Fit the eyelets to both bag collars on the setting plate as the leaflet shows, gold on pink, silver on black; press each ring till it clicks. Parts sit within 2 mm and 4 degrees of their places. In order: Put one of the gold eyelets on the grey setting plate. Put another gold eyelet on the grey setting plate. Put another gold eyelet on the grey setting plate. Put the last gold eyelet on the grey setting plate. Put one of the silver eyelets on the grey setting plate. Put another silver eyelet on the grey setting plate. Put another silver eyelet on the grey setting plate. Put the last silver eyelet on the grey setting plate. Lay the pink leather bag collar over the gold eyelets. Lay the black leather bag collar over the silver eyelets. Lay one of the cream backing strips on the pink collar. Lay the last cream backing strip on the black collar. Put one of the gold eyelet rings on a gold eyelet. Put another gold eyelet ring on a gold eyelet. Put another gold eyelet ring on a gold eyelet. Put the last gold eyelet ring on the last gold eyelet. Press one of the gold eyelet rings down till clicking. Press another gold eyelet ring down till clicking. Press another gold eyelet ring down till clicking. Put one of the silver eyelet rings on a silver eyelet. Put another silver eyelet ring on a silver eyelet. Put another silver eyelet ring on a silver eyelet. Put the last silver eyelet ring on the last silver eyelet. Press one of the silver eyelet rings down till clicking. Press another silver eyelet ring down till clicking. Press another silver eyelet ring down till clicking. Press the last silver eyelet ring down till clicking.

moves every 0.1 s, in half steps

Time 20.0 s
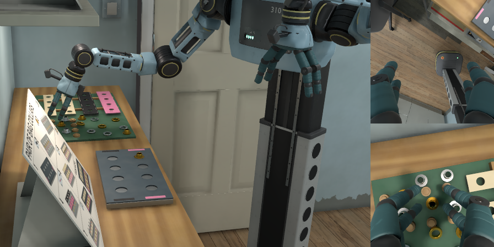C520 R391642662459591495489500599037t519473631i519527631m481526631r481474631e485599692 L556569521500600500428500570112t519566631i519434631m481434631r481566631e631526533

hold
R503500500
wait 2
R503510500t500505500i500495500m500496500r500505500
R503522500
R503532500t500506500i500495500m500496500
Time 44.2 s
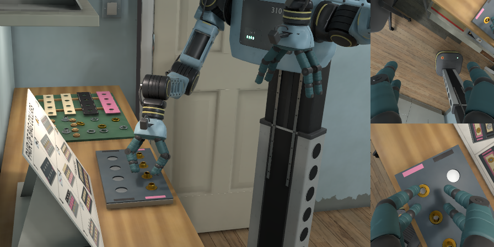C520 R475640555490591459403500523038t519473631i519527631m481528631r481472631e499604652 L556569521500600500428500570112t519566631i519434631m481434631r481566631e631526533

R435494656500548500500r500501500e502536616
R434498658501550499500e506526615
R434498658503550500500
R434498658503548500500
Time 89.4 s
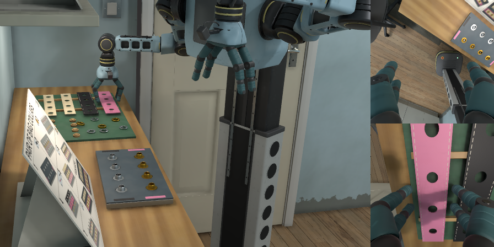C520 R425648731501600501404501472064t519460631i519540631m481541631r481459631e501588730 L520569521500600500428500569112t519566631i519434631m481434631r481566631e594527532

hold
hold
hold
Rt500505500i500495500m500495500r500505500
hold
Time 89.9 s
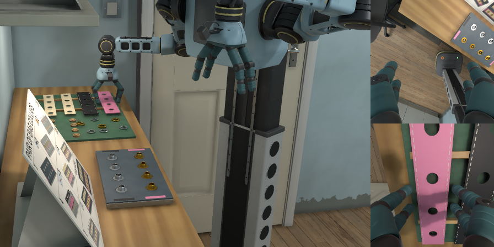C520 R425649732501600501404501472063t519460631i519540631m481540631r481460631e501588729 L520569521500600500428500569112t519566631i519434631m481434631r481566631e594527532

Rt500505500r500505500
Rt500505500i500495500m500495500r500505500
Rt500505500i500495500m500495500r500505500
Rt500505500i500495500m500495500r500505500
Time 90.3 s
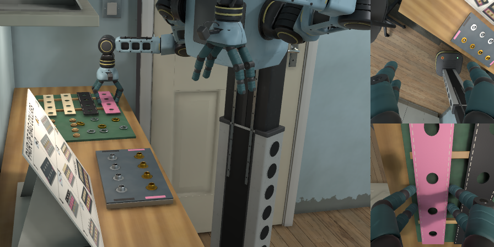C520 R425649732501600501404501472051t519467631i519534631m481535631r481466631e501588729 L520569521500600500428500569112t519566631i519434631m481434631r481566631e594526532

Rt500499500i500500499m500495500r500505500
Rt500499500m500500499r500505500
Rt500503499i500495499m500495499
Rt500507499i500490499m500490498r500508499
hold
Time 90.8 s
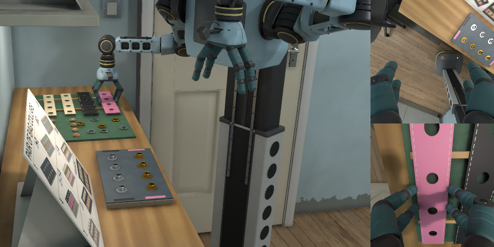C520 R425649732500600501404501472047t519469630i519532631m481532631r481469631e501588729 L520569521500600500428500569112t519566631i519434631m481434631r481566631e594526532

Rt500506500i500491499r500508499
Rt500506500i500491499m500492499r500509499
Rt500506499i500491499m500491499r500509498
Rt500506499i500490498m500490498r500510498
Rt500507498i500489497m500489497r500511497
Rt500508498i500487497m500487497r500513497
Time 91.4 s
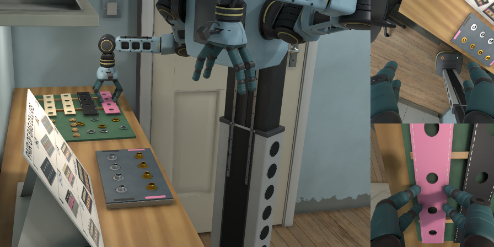C520 R425649731500600501404500472036t519474630i519526630m481526630r481474631e501588729 L520569520500600500428500569112t519566631i519434631m481434631r481566631e594527532

Rt500509498i500486497m500486497r500514496
R501502501t500510498i500485496m500485496r500515496
R501498501t500511497i500483495m500483495r500517495
R500492500
R497472494t500512496i500481494m500480494r500519494
R492454480t500513496i500479493m500479493r500521493
R476448445
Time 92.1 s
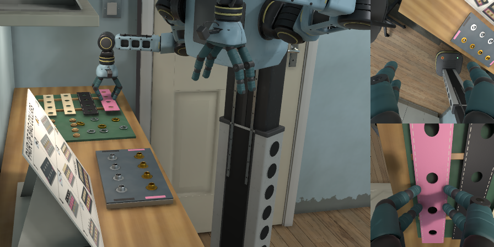C520 R425645730500600501404501472036t519474630i519526630m481526630r481474631e501587730 L520569521500600500428500569112t519566631i519434631m481434631r481566631e594527532

R458454408t500515496i500477493m500477493r500523493
R445470376
R441484361499502499500
R446492351497502500500
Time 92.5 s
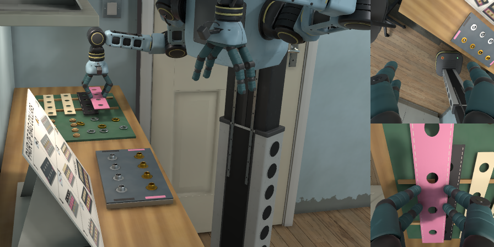C520 R416639711501600502404501472036t519474630i519527631m481526631r481475631e490590729 L520569521500600500428500569112t519566631i519434631m481434631r481566631e594526532

R451496348
R461496344
R470496342e401506467
R483498341e402502463
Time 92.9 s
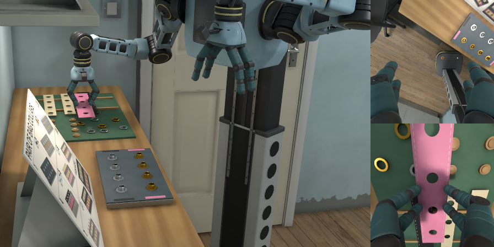C520 R409639684501600501404501473036t519475630i519527631m481527631r481475631e473594723 L520569521500600500428500569112t519566631i519434631m481434631r481566631e594526532

R493498340e407502453
R508498339e413502445
R521498341496502501500e423508432
R539498343e432506430
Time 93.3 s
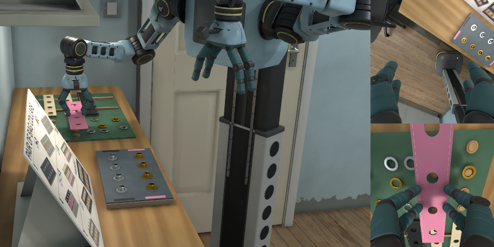C520 R409639657500600502404501473036t519475630i519527631m481527631r481475631e457594714 L520569521500600500428500569112t519566631i519434631m481434631r481566631e595526532

R555498348e446516419
R571498354e456514418
R582498360e470520410
R594498366e476518410
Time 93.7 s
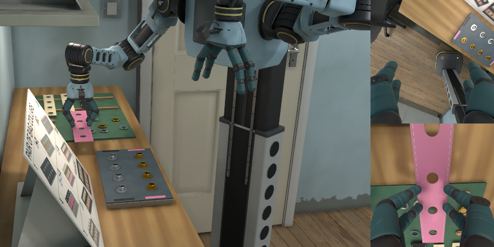C520 R419639631500600502403500474036t519475630i519527631m481527631r481475631e449597700 L520569521500600500428500569112t519566631i519434631m481434631r481566631e595526532

R603498370496502498500e489522403
R606500373e502526394
R606498373
R603498370
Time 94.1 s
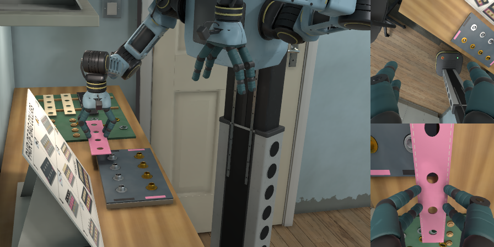C520 R436639609500600501403500475036t519475630i519527631m481527631r481475631e448601682 L520569520500600500428500569112t519566631i519434631m481434631r481566631e595526532

R603498370497500500500
R609498376
R616500384
R621504395
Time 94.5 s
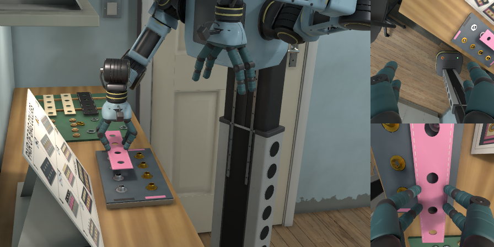C520 R454639587500600501403500476036t519475630i519527631m481527631r481475631e455604660 L520569520500600500428500569112t519566631i519434631m481434631r481566631e595527532

R618510409
R598520433
R574526453
R543522476
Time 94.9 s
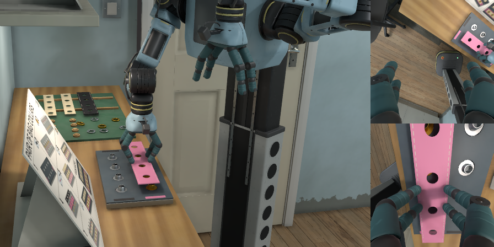C520 R472642574499600501403500475036t519475630i519527631m481527631r481475631e465603648 L520569520500600500428500569112t519566631i519434631m481434631r481566631e595526532

hold
hold
R501500501499502499500
hold
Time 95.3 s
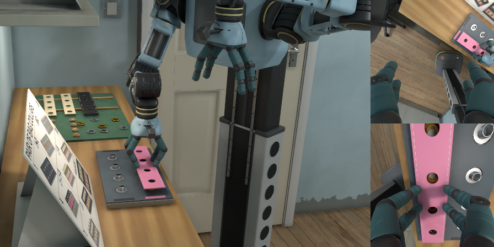C520 R474644572500600501403500476036t519475630i519527631m481527631r481475631e466603647 L520569520500600500428500569112t519566631i519434631m481434631r481566631e595526532

hold
R500498503
hold
hold
R500500506500498500500
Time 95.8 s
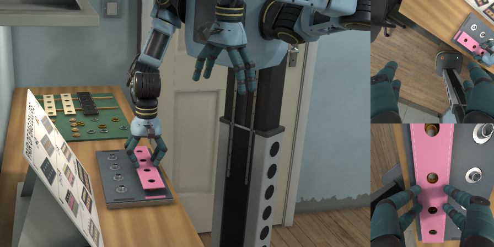C520 R474644572500600501403500476036t519475630i519527631m481527631r481475631e466603647 L520569520500600500428500569112t519566631i519434631m481434631r481566631e595527532

R500502506501498501500
hold
R500504503
R500506503
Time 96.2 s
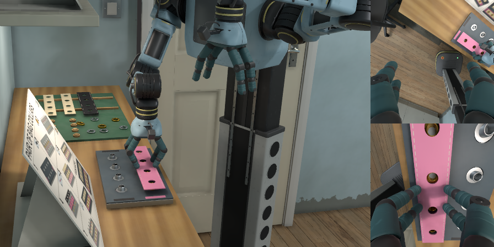C520 R474644572500600501403500475036t519475630i519527631m481527631r481475631e466603647 L520569520500600500428500569112t519566631i519434631m481434631r481566631e595527532

R500510503
R500512503
R500512503
R500512503
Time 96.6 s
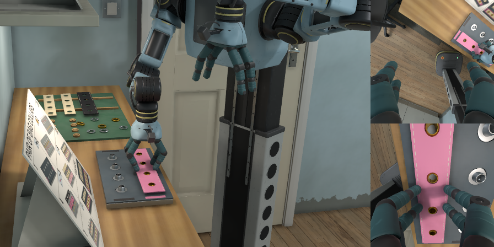C520 R474647572500600501403500475036t519475630i519527631m481527631r481475631e466604647 L520569520500600500428500569112t519566631i519434631m481434631r481566631e595527532

R500512503
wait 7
R498500504
hold
hold
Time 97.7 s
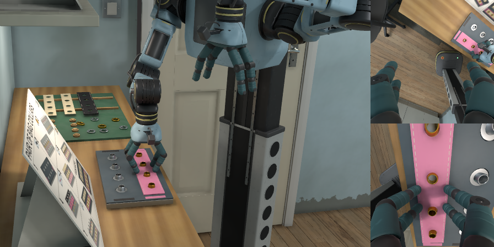C520 R474648573499600501403500475036t519475630i519527631m481527631r481475631e467604647 L520569520500600500428500569112t519566631i519434631m481434631r481566631e595526532

R500498503t500513496i500478493m500478493r500521493
Rt500505499i500488497m500488497r500511497
R500494503t500492501i500504500m500504500r500495500
R498490504t500485501i500513500m500513500r500485500
R491474508t500484500i500516500m500516500r500484500
R478458518t500491500i500512500m500512500
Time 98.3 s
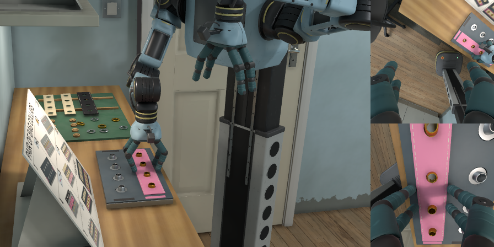C520 R474646573500600501403500475057t519462631i519535631m481535631r481465631e466604648 L520569520500600500428500569112t519566631i519434631m481434631r481566631e595527532

R442458541r500495500e458496528
R407468565
R381482587
R372492600500498500500
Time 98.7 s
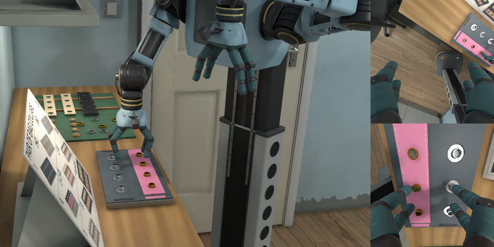C520 R461640582500600500403500475065t519459631i519540631m481541631r481459631e458604656 L520569520500600500428500569112t519566631i519434631m481434631r481566631e595527532

R372498609
R375500615
R381500622
R388500626
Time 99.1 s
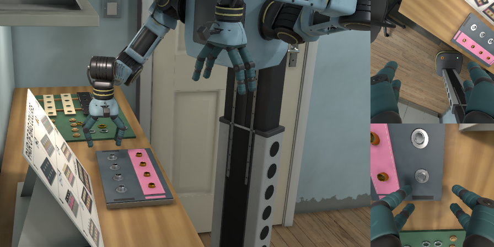C520 R439640600500600500403500475065t519459631i519541631m481541631r481460631e449602674 L520569520500600500428500569112t519566631i519434631m481434631r481566631e595527532

R394500632
R401500637503498500500e473456618
R409500643
R419498647
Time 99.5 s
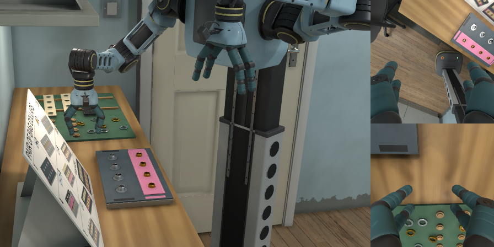C520 R421640624500600500403500474065t519459631i519541631m481541631r481460631e445596696 L520569520500600500428500569112t519566631i519434631m481434631r481566631e595527532

R427498650
R437498655500498500500
R447498657e528430608
R455498660e545442595
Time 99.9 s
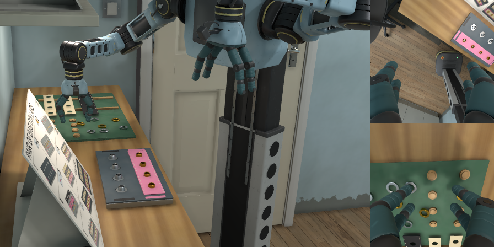C520 R409640650501600500404500473065t519459631i519541631m481541631r481460631e447583717 L520569521500600500428500569112t519566631i519434631m481434631r481566631e595527532

R465498662e562462581
R473500665
R482502668
R489502669
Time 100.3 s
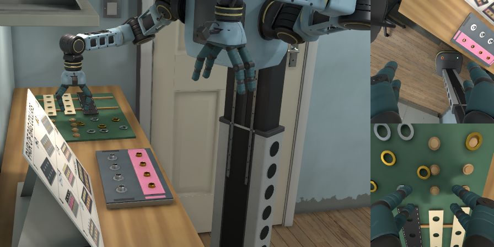C520 R403640678500600499404500472065t519459631i519541631m481541631r481460631e460579730 L520569521500600500428500569112t519566631i519434631m481434631r481566631e595527532

R499502671503500500500
R504502671e581510523
R513506666e575514512
R517512656504500499500e565526499
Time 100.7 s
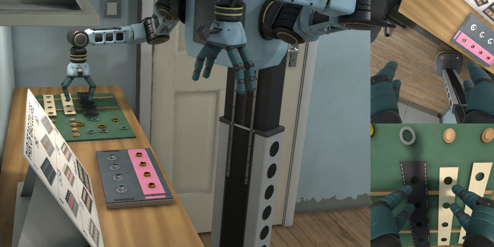C520 R402640707500600498404500472065t519459631i519541631m481541631r481460631e474580735 L520569521500600500428500569112t519566631i519434631m481434631r481566631e594527532

R521520628e550522495
R519524597
R514520556
R510512526
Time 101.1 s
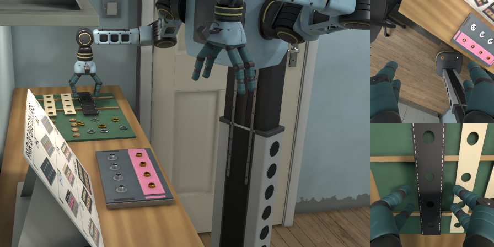C520 R405643725501600499404500472065t519459631i519541631m481541631r481460631e480582734 L520569521500600500428500569112t519566631i519434631m481434631r481566631e594526532

hold
hold
hold
hold
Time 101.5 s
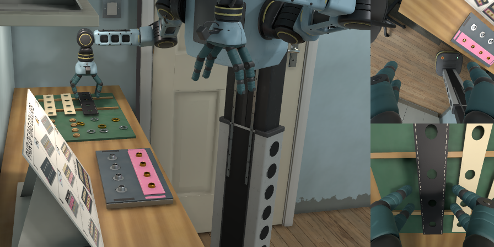C520 R405643726501600500404501472065t519459631i519541631m481541631r481460631e481582734 L520569521500600500428500569112t519566631i519434631m481434631r481566631e594526532

hold
hold
R504500499
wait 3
R501508499
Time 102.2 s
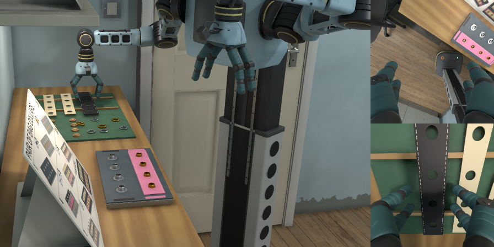C520 R406643726501600500404501472065t519459631i519541631m481541631r481460631e481582734 L520569521500600500428500569112t519566631i519434631m481434631r481566631e594526532

R503518497499500501500
R503526497
R503528500
R503522500
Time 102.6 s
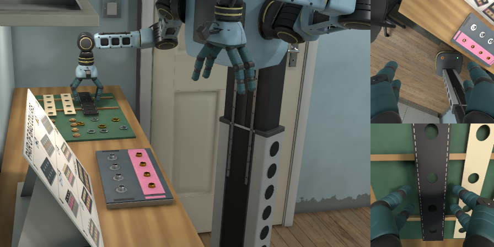C520 R406647725500600500404500472065t519459631i519541631m481541631r481460631e481583734 L520569521500600500428500569112t519566631i519434631m481434631r481566631e594526532

R501516501
hold
hold
hold
R503498500t500505500i500494500m500495500r500505500
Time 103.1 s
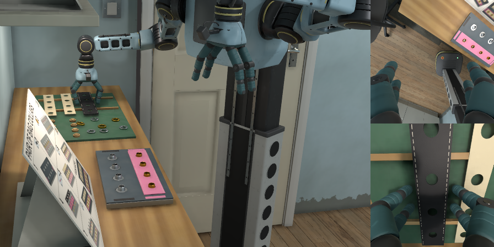C520 R406649725500600500404500472065t519459631i519541631m481541631r481460631e481584733 L520569521500600500428500569112t519566631i519434631m481434631r481566631e594526532

hold
Rt500505500m500495500r500505500
Rt500505500i500495500m500495500r500505500
Rt500505500i500495500m500495500r500505500
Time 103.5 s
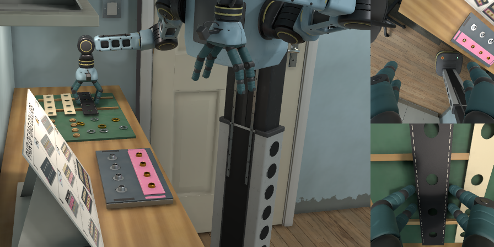C520 R406649725500600500404500472054t519465631i519535631m481536631r481465631e481584733 L520569521500600500428500569112t519566631i519434631m481434631r481566631e594526532

Rt500505500i500495500m500495500r500505500
Rt500501500i500495500m500495500r500505500
Rt500501500i500499500m500498500r500502500
Rt500506499i500492499m500491499r500509499
Rm500492499
